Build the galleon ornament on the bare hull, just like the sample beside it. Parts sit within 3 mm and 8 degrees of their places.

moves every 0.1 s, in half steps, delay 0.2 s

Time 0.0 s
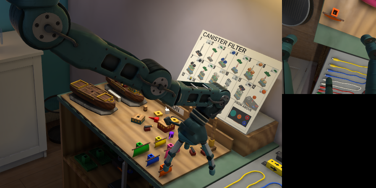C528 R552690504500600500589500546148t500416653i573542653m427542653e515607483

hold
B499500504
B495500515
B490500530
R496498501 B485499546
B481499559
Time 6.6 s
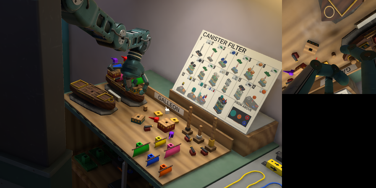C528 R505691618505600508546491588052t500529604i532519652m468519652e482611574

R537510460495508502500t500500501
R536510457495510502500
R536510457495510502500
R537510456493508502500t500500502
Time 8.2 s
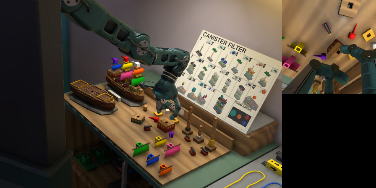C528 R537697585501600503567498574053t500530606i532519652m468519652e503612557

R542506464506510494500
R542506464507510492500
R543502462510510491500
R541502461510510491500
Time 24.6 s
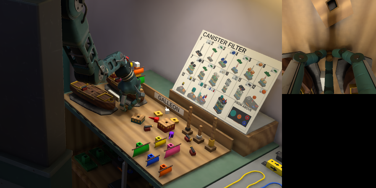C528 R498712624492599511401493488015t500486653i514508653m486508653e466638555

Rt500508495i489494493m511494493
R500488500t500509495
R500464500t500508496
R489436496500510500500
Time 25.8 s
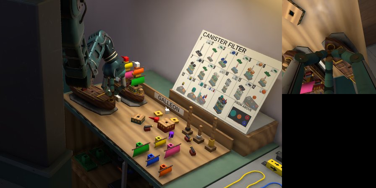C528 R482692619498599514406494533013t500487652i513508652m487507652e458640552

R501500498499500502500
hold
R500500500
R499508502498500499500
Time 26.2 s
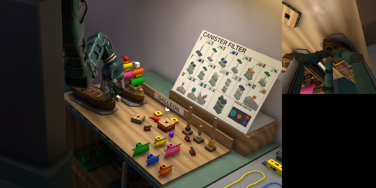C528 R482693618498599514407493535013t500487652i513508652m487507652e457640552

R501518503496500499500
R502524501
R500522500
R500514500
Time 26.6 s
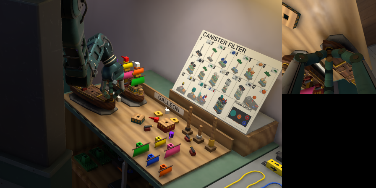C528 R482696619498599512407494536013t500487652i513508652m487507652e458640553

R500506500
hold
hold
Rt500504498i495497497m505497497
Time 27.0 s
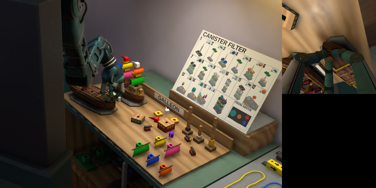C528 R482698619498599512407494536013t500487652i513508652m487507652e458640553

Rt500499500i499500500m501500500
Ri501500500m499500500
Rt500498500i501501500m499501500
Rt500498500i502501500m498501500
Rt500497500i502501500m498501500
Rt500494500i505503500m495503500
Ri504502500m496502500
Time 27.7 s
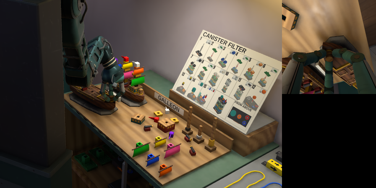C528 R482698619498599512407494536018t500484652i515509652m485509653e458640553

hold
hold
R500492500
R500478500
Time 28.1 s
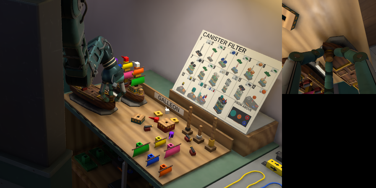C528 R482698619498599512407494536027t500478652i519511653m481511653e458640553

R500464500
R500454500
R500460500
hold
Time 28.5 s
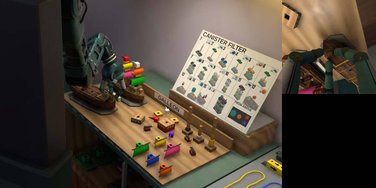C528 R482693619498599512407494536028t500478652i519511653m481511653e458640553

R500496500
hold
hold
Rt500504500i501501500m499501500
Rt500510496
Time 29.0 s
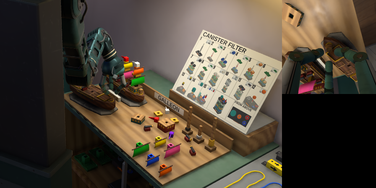C528 R482689619498599512407494536028t500478652i519511653m481511653e458640553

Rt500510495
Rt500510495
Rt500510494
Rt500509494
Rt500509494
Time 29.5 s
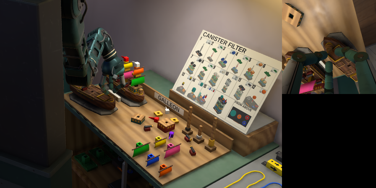C528 R482689619498599512407494536022t500490647i520512653m480512653e458640553

Rt500509493
Rt500508493
Rt500508493
Rt500507494
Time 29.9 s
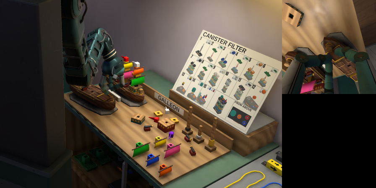C528 R482689619498599512407494536015t500500641i521512653m480512653e458640553

Rt500506495
R503500497t500507492
R518500485502506501500t500506495
R537504466504516501500t500506495
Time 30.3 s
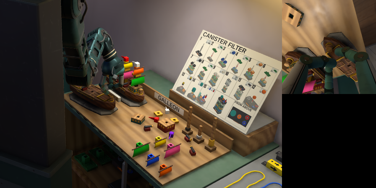C528 R482689619498599512407494536021t500510633i521512653m480512653e458640553

R564506444505526504500t500506495
R583508427509532505500t500506494
R591510420511536506500t500506494
R595510416511536506500t500505494
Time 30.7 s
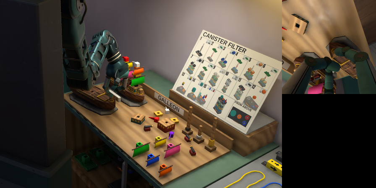C528 R489690612498599514411492544026t500517626i521512653m480512653e460642548

R595510415508536507500t500505494
R597510415508538507500t500505494
R595512416509538510500t500504495
R595510416509536510500t500503496
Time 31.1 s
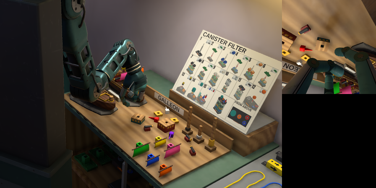C528 R511692594498597523428483567031t500525617i521512653m480512653e467646536

R595510416509536510500
R597510417509536510500t500501498
R597510417509536511500t500501498
R597510415509536511500t500501498
